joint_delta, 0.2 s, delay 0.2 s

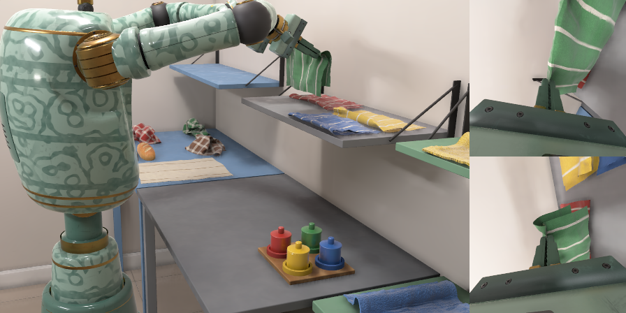R joints 110 22 -95 91 -160 88 145, 645 -78 1297, 87 -3 -49, -48 4 -87, 2. L joints 111 26 -97 93 69 -78 9, 651 92 1300, 88 -5 -47, -47 1 -88, 2. Torso joints 423. Base. Camera -147 -1399 1408, 37 89 -26, 92 -38 1

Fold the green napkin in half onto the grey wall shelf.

R495503500506491498511498 L497502498506494499506498 B500500500
